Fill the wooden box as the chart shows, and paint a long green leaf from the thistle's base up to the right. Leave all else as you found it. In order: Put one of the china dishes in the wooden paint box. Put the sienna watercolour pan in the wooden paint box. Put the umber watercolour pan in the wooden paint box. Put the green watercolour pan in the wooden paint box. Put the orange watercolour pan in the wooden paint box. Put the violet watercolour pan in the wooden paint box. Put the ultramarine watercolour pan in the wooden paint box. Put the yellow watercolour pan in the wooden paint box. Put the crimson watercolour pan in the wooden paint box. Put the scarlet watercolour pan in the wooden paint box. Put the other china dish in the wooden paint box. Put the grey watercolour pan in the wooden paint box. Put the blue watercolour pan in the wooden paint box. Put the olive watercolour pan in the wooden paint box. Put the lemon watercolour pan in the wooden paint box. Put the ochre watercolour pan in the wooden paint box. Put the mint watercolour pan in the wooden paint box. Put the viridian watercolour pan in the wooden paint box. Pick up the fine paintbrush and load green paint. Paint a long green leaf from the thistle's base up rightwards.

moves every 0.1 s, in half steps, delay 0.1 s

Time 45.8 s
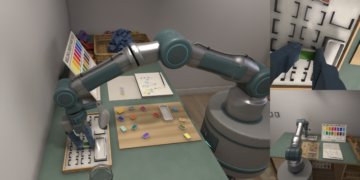C533 R464657394523597504596476515028e536559410

R496506502
R498506502
R502504502
hold
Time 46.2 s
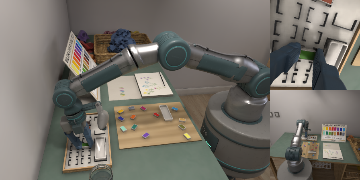C533 R463658394523597504596476515028e535561410

hold
hold
R504498502
R506498502
hold
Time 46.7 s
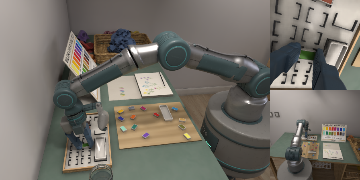C533 R464659394523597504596476515028e535561410

hold
R504498502500500500510
hold
R504494502
R504484500
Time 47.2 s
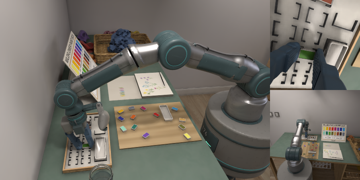C533 R464659394523597503596476515033e536560411

R502472502
R514462516500492502494
R531460535500482502500
R554476558500468500500
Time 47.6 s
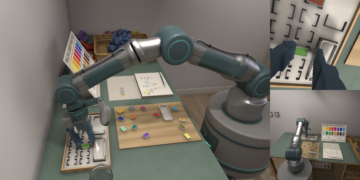C533 R466654396523597505595476519031e537556411

R570492576500458500500
R578498585502456500500
R577498587502454499500
R578498587503454499500
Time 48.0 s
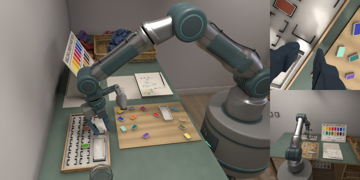C533 R481652412520597511586477546031e546539417

R578498586503454499500
R579498586503454499500
R575498586503454499500
R569500577504458498500
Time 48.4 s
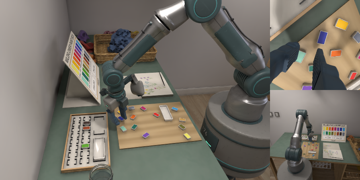C533 R497652431516597518565476573031e556525424

R560504568503464497500
R539514543501478499500
R519522521502490499500
R506516505
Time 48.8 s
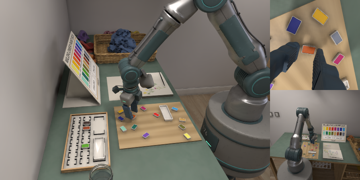C533 R507654442512597521547476585031e562519430

hold
R502496499501500502500
hold
hold
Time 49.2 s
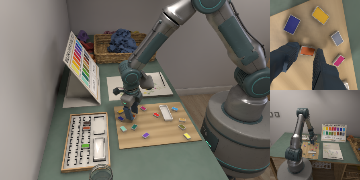C533 R508656443512597522546475585031e561520430

R500498500500500500503
hold
R503500500
R506508505
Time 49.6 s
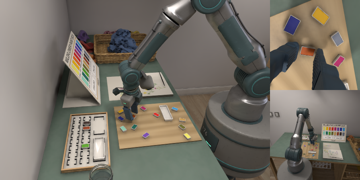C533 R508656443512597522546475585034e561520430

R510516510
R508518507
R504516502
R502510499
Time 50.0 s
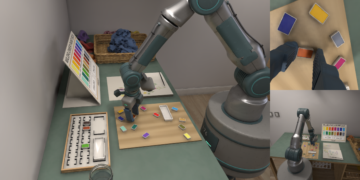C533 R509660445512597522546475585034e560521430

hold
hold
R502500499500500500492
hold
hold
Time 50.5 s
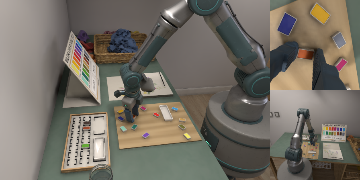C533 R509660444512597521546476585033e559522431

hold
R503492500
R503478500500500500497
R494464492500504500500
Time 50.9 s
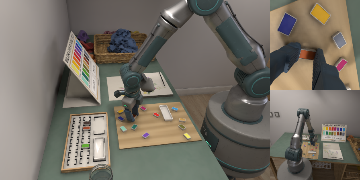C533 R509660444512597522546475585028e559521431

R478454477500512500500
R452460453500524500500
R428480429500534500500
R412496413500542500500
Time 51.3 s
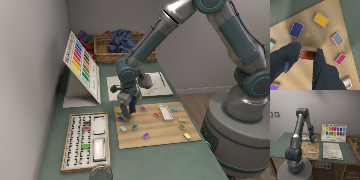C533 R504652440513597521554475581028e561520428

R405502408497544500500
R406500410496544502500
R406498411498544503500
R407498409498544503500
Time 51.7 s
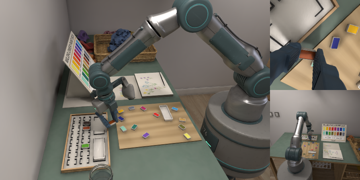C533 R483652421520597515576475560028e548534421

R406500409497544501500
R415502419497540501500
R431502435497534503500
R443500447497528504500
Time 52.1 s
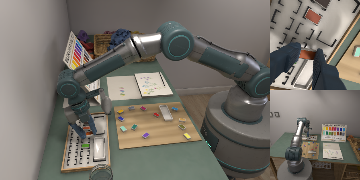C533 R463652402524597509591475533028e537556413

R456506457498522502500
R471522471500514502500
R487526487500508502500
R498514498
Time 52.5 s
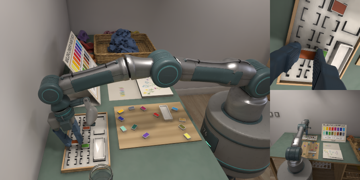C533 R453654392523597505596476517028e531579409

hold
hold
hold
hold
R502500502500502500500e492574500
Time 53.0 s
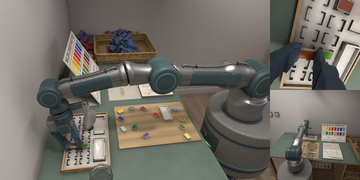C533 R452656392523597504596477516028e530584409

R502502502500504500500
R506510502
R508502502
R510506502
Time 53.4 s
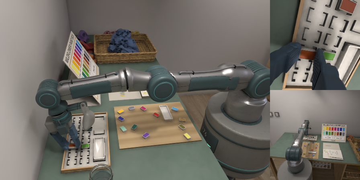C533 R451657392523597504596477514028e529592409

R510506502
hold
hold
hold
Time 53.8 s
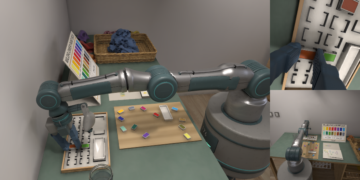C533 R451659392523597504596477514028e529592409

hold
hold
Re500494502
hold
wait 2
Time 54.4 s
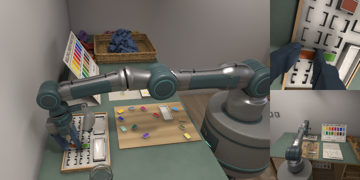C533 R451658392523597504596477514028e529590409

hold
R508496502500502500503
hold
R508490504
R510480504
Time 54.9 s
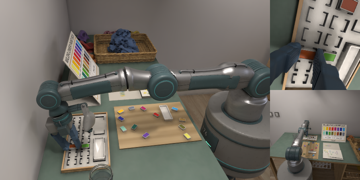C533 R451658392523597503596477513030e529590409

R514472504500506500500
R524470504500516500500
R532474506500524500500
R540480508498534500500
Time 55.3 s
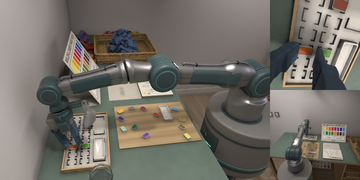C533 R453654392523597502597476508031e531578410

R554488513498552500500
R567494515500566500500
R575496516499574498500
R575498517499576498500
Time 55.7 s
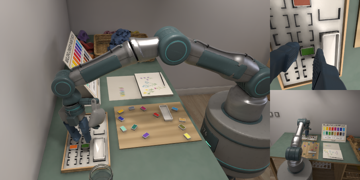C533 R464652394522597494593477473031e537554414

R574498517499576498500
R574498516499576498500
R575496518498576499500
R573496519498576499500
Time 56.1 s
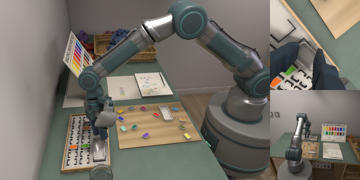C533 R479652398516597482564476426031e548535420

R573498518498576499500
R572498519498576499500
R572498518500576500500
R574498519500576500500
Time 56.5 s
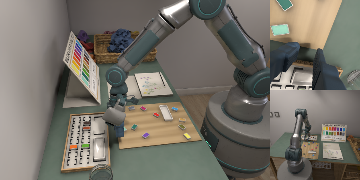C533 R495652401503597475513475404031e560521424

R574498518500576498500
R571498519499574498500
R567500519500570500500
R560504517500560500500
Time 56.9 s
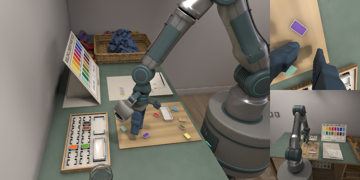C533 R510652405489597477459475412031e572512425

R540516512500538500500
R520526508500520500500
hold
R504504501
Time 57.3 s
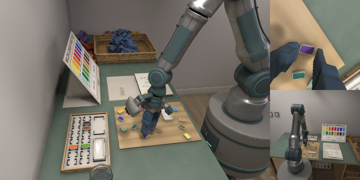C533 R519655408482597482433474430031e576509425

hold
hold
hold
hold
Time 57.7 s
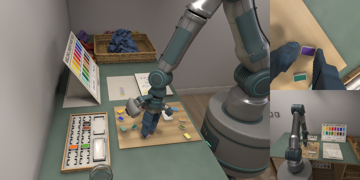C533 R519656408482597482433475430031e575509425

R498498499
R497500498
hold
R501498498
hold
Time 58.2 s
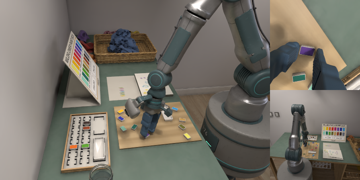C533 R518656408483597482433475430031e575510425

hold
R502498501500500500503
hold
R500502500
R498510496
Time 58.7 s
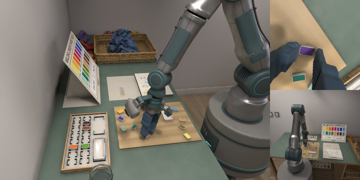C533 R518656408483597482433475430033e575510425

R498516496
R498518499
R500514500
R503506500
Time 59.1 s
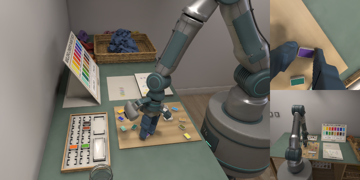C533 R518660407483597482433475430034e572512424

hold
hold
R501500498500500500492
hold
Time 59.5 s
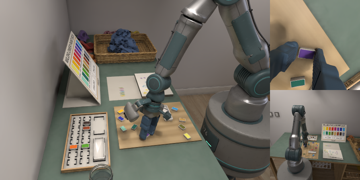C533 R518660407483597482433475430033e571512424

hold
hold
hold
R503488500
